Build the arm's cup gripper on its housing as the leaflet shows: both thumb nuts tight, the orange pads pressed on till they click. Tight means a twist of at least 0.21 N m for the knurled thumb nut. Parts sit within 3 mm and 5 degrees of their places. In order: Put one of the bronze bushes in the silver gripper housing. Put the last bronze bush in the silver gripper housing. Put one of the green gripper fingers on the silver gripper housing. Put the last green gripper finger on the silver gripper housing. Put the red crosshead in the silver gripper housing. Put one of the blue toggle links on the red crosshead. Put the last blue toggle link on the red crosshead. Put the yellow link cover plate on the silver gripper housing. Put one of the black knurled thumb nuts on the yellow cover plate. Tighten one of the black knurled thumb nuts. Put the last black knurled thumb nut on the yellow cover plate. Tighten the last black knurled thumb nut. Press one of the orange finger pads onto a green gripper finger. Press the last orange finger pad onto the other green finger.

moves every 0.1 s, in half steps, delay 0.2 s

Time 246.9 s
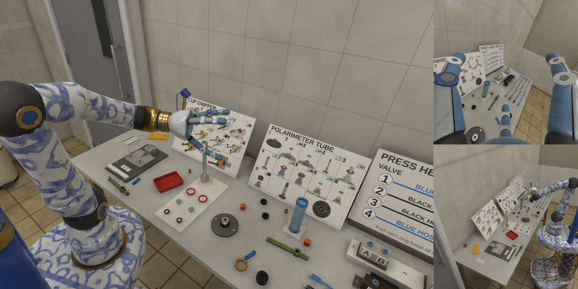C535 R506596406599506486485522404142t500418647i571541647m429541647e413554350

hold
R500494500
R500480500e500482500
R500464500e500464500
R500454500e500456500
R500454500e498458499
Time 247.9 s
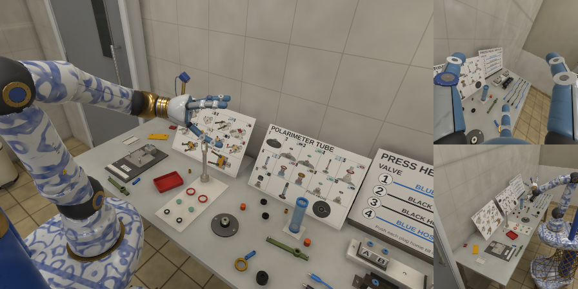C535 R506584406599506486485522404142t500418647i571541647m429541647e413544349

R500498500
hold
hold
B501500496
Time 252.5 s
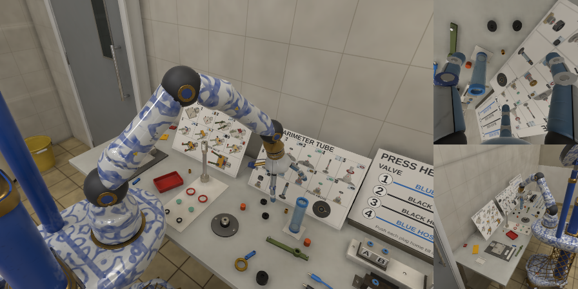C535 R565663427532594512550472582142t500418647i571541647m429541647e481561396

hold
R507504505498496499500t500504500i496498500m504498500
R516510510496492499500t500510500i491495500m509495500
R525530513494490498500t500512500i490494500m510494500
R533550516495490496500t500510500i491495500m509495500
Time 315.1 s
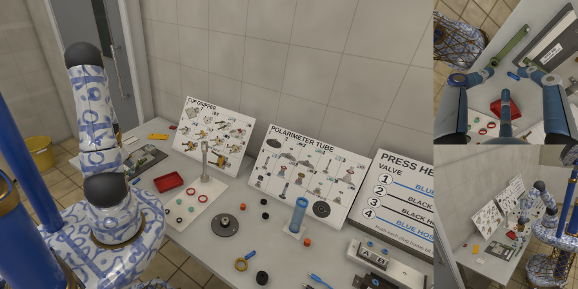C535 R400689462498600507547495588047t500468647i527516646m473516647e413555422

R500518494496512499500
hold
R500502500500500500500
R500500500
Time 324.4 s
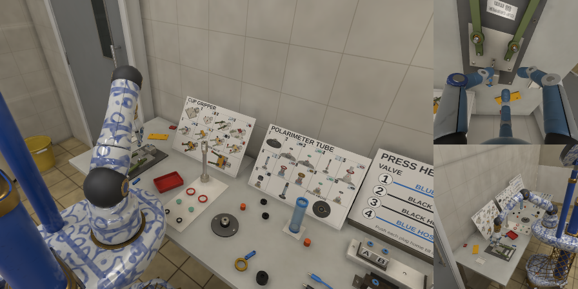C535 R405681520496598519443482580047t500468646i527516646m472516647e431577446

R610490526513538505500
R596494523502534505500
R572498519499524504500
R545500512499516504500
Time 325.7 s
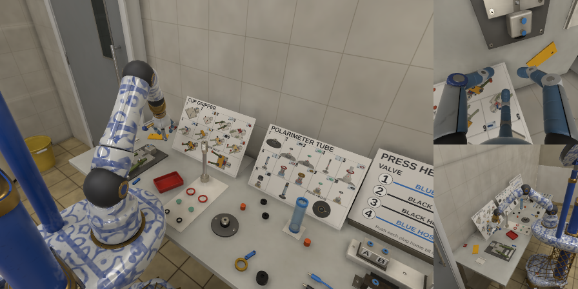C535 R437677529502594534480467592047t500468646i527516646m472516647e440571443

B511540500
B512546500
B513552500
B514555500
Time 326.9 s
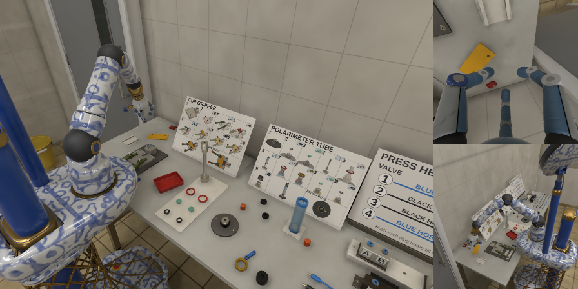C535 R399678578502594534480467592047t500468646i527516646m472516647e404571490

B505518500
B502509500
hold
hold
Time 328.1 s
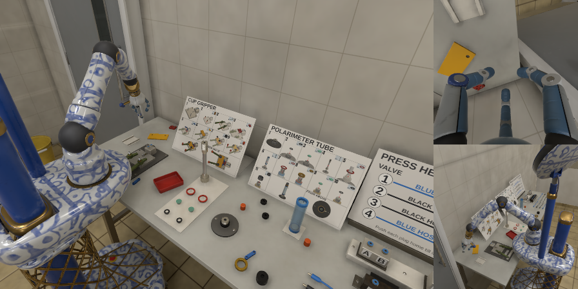C535 R394678588502594535485466593045t500470647i527516646m474515647e397572500

R605526516509546503500t500505500i495497500m505497500
R606532518509546499500t500506500i495497500m505497500
R603538521507546498500t500506500i495497500m505497500
R588542522509542499500t500506500i495497500m505497500
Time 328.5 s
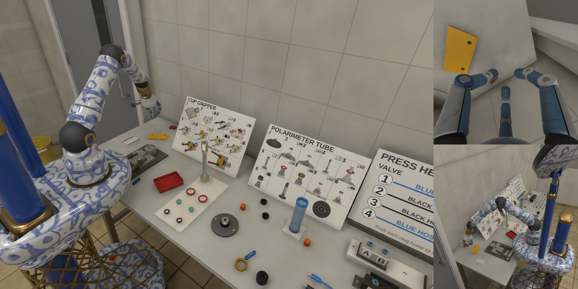C535 R416682591510592538517461590030t500477647i521512647m480511647e402577503

R571544521509534499500t500506500i495497500m505497500
R547536517504524499500t500506500i495497500m505497500
R528528512503516499500t500506500i495497500m505497500
R511516506t500506500i495497500m505497500
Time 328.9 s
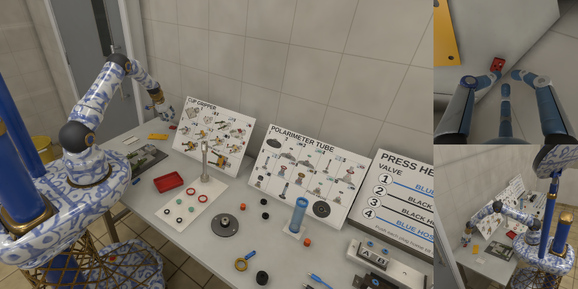C535 R434691596520590538541457580017t500485647i515509647m486508647e404588509

R501506503t500506500i495497500m505497500
Rt500506499i495497499m505497499
Rt500505499i494497499m505497499
Ri495497499m505497499
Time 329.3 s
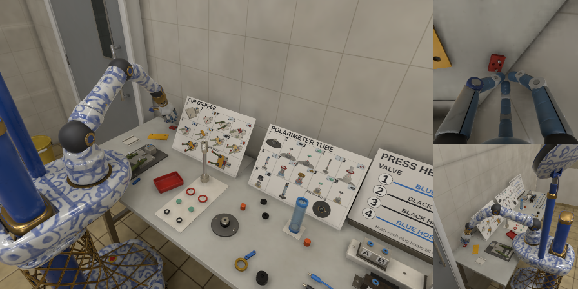C535 R436694597522590538545456578004t500492647i510506647m491505647e403590510

Rt500501499i497498499m503498499
Rt500505498i495497497m506496497
Ri495497497
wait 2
R501504503
R503508503i495497497
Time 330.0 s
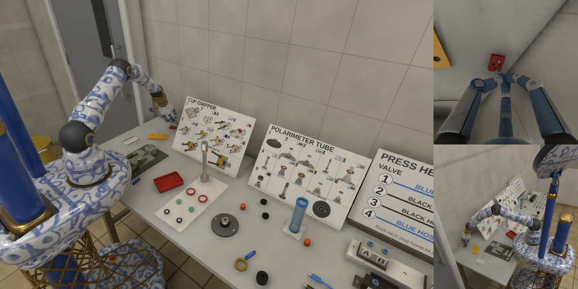C535 R436694597522590538545456578000t500494647i507504647m493504647e403590510

R504516506502502501500
R506524508
R505528510500502500500
R504528508
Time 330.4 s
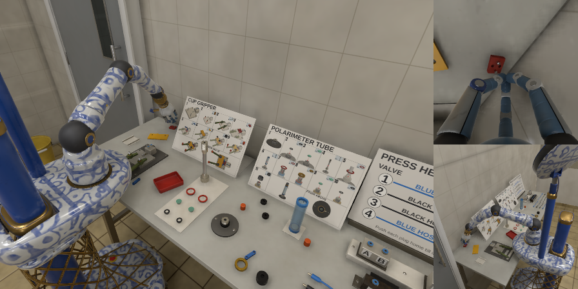C535 R437697598522590538546456577000t500494647i507504647m493504647e403592511

R501520503m505497496
R499514497
R498508495m505497497
R496506492
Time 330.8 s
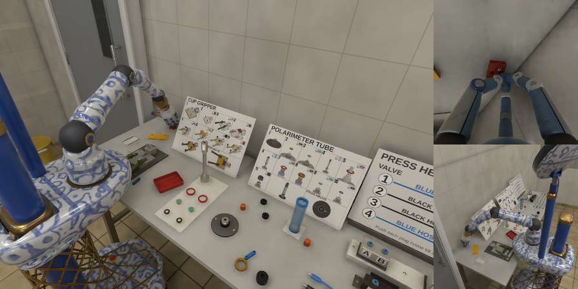C535 R437703599523590538546456577000t500494647i507505647m493504647e404598513

R494502487
R490502481t500503498i496497497
R488500479
R489500477m505497497
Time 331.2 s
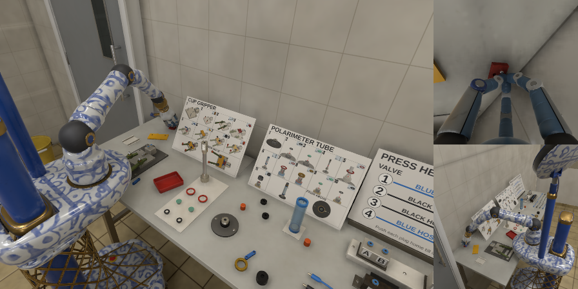C535 R437703597523590538546456577000t500495647i507505647m493505647e403597513

R491496482
R495492485t500503498
R496488492t500503498
R497484497
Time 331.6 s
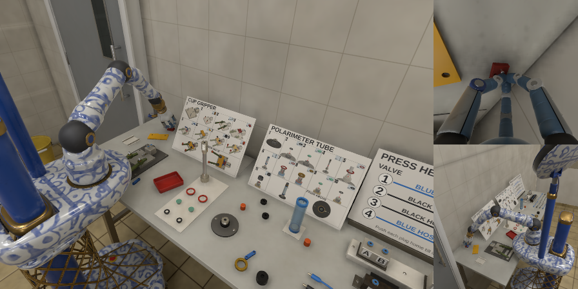C535 R434703593523590538546456577000t500494647i507505646m494505647e401592512

R498484499
R500488500
hold
hold
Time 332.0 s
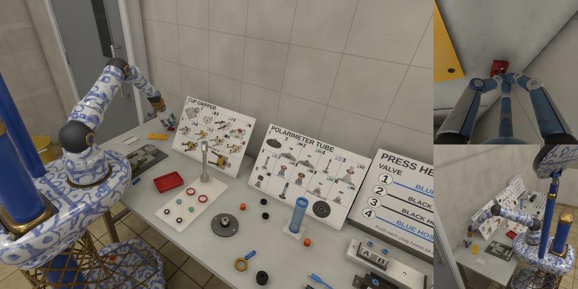C535 R434700592523590538546456577000t500494646i507505646m494505647e401590511

hold
hold
Rt500503498
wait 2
R501498498497500501500t500500499i498499498m501499498
R501498498497498503500t500486501i510505501m490506501
R500496500492496504500t500474501i522513501m477514501
R498496499490492505500t500472501i525514501m474515501
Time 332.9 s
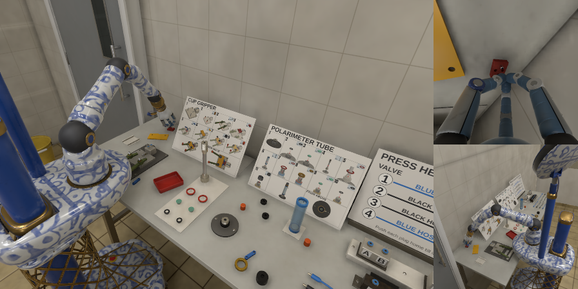C535 R434699592522590537546457577000t500493646i507505646m493505647e401590511

R499496497487490506500t500479500i519511500
R501494498485490507500
R501494498482490509500t500496499m496502499
R498494499482490509500
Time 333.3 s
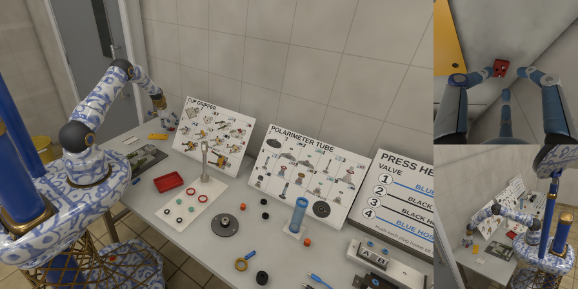C535 R434699592518593532544464582053t500465647i529517647m470518647e405591510

R501494498482490509500t500501500m500499500
R499494497484490509500m500499500
R501494498484490509500
R500494500485490507500
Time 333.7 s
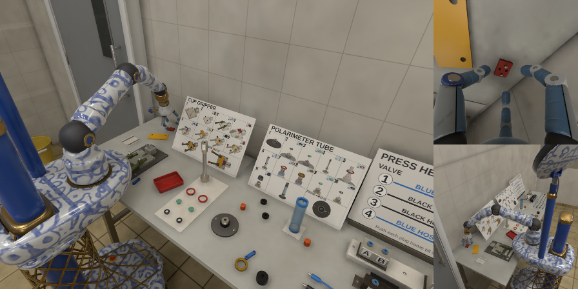C535 R433697591509598519538479590061t500462647i533519647m467520647e411597511

R498496499485490505500
R498498499487492506500
R500498500490494505500
hold
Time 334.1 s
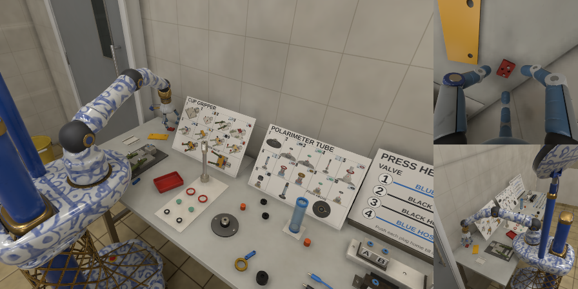C535 R433696590503600508532491594060t500462647i533519647m467519647e412604512

R501500498497498501500
R499498497
R500498500
hold
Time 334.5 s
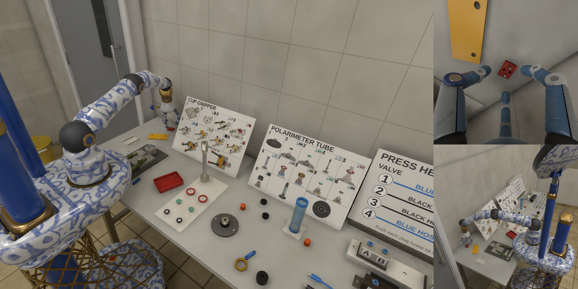C535 R433696590501600504530496595060t500462647i533519647m467519647e412607513

hold
R500504500
R502508501
R501514503
R502520501
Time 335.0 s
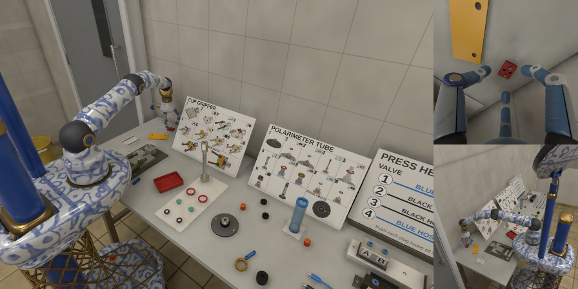C535 R433696590501600504530496595060t500462647i533519647m467519647e412607513

R500526500
R501526503
R499526502
R500522500
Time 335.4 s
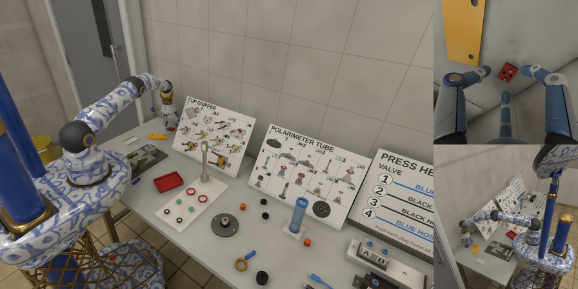C535 R433701590501600504530496595060t500462647i533519647m467519647e412612514

R500514500
R500508500
R500504500
hold
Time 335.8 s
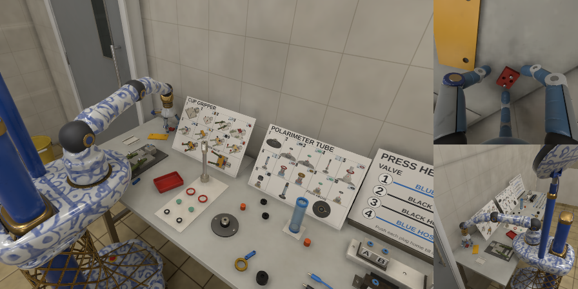C535 R433705591501600504530496595060t500462647i533519647m467519647e412615514

hold
R500502500t500506500i495497500m505497500
R500504500t500512500i490494500m510494500
Rt500513500i489494500m511494500
R500506500t500513500i489494500m511494500
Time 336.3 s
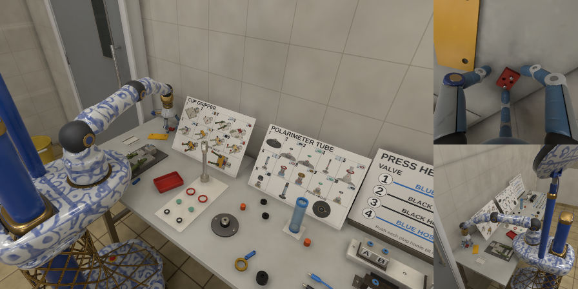C535 R433706590501600504530496595056t500464647i531518647m469518647e412615514

Rt500513500i500500499m500500499
Rt500501499i495498498m505498498
Rt500503496i487494494m513494494
Rt500507494i479489491m521489491
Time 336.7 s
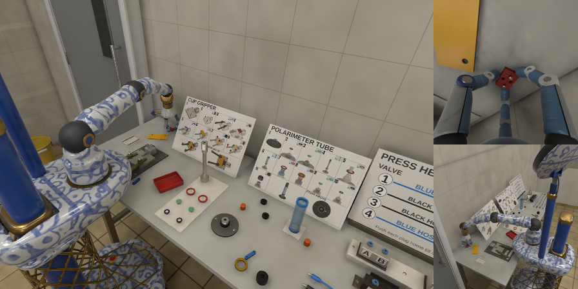C535 R433706590501600504530496595037t500481647i527514647m473514647e412615514

Rt500510495i477488490m523489490
R500502500500502500500
Ri478491491
Ri478492491
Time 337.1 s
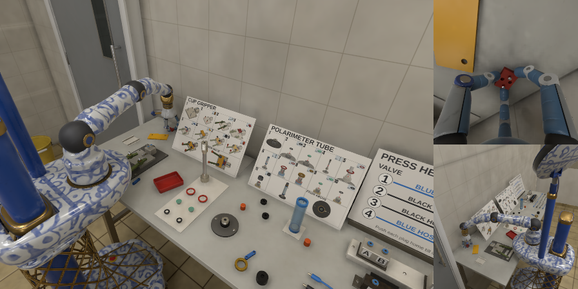C535 R433706591501600504530495595033t500481644i525511646m475511646e412615514

R500500500i478493491m522492491
R500496500
R499488497503500499500
R495472485508502496500
R490456469514504496500
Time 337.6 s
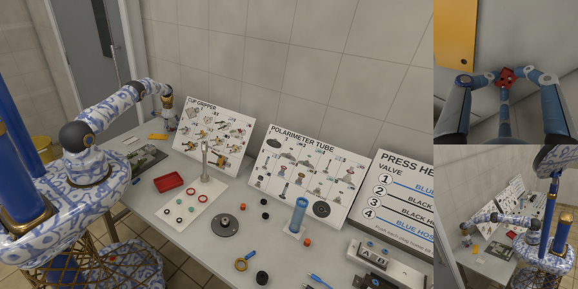C535 R433706591501600504531495595033t500481644i525511646m475511646e412613514

R485446448521508495500
R478444431528510493500
R469446413528510493500
R465450401523512495500
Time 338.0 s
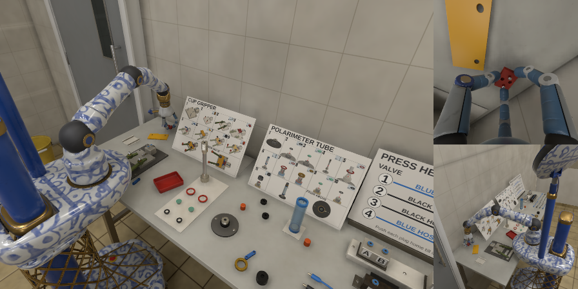C535 R432698585505599515533484593033t500481644i525511646m475511646e412593509

R463458396515512499500
R461464395508512503500
R459474394498514506500
R459484394491514507500
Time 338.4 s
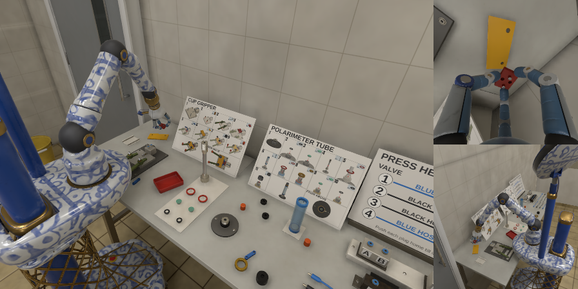C535 R424686563511594533541465584033t500481644i525511646m475511646e403563490

R463498394484514509500
R464508392477512511500
R466520397473512512500i477493490m523493490
R470530405471512511500
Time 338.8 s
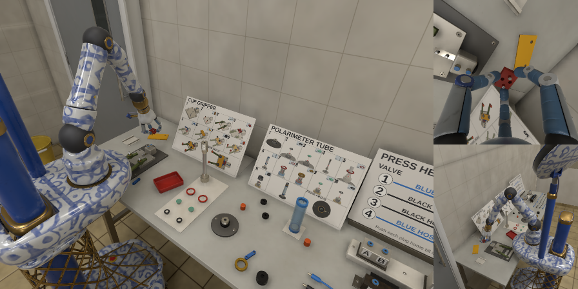C535 R416683543510595529550470581033t500481644i525511646m475511646e398555482

R478538424473510510500
R485542446480506508500
R490538469488504504500
R496530488
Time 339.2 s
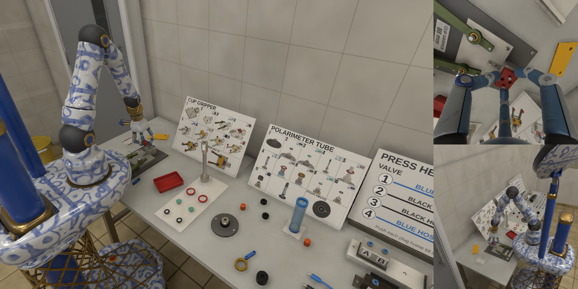C535 R410690521504599509559490580033t500481644i525512646m475511646e398555482

R499518497
R500508500
hold
hold
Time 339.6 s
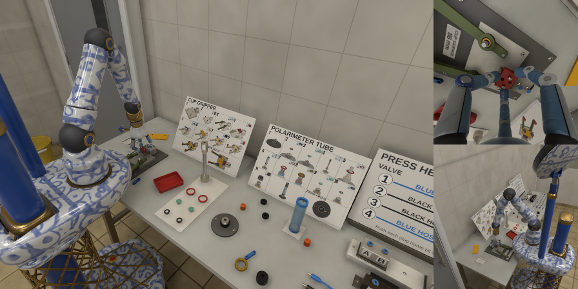C535 R409695519503600506560494580033t500481644i525512646m475511646e399558485

hold
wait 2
R500502500
R501504498
R503508499498500499500t500508496i477493490m524494490
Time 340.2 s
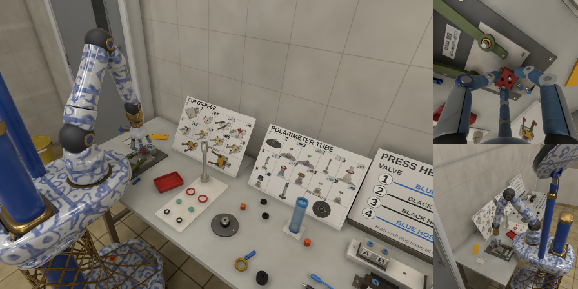C535 R409696519503600506560494580033t500481644i525512646m475511646e399558485

R503512499
R500514500
R501516498
R501514498
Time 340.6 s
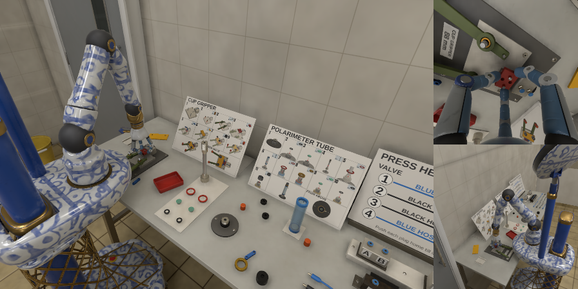C535 R409698518503600505560494580033t500481644i525512646m475512646e399560488

R500510500
R500506500
R500504500
hold
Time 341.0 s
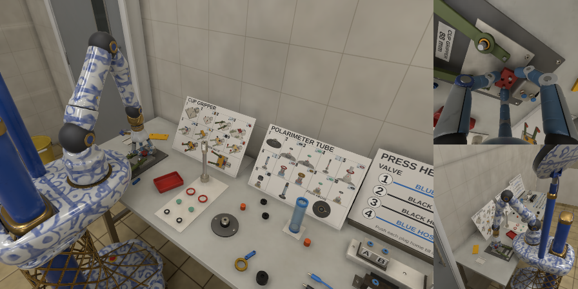C535 R409701518503600505560494580033t500482644i525512646m475512646e400561489

hold
Rt500507497i476494490
hold
Rt500505498i483494493m518494493
R500502500t500502499i494498498m507498498
Rt500499500i501500500m500501500
Rt500499500i501501500m499501500
